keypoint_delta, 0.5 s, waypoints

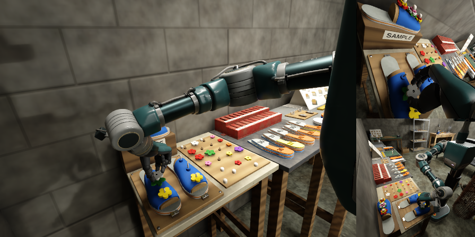R -102 319 433, 1 100 0, 40 0 92, 29, tips 15 25 124, 24 68 125, 6 69 125, -10 42 56, -22 41 51. Base. Camera 419, -3 32 95, 99 10 0

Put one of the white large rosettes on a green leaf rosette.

R500512500506500513494501486t501510498i499496499m500494498r500500501l500500500 B500500500
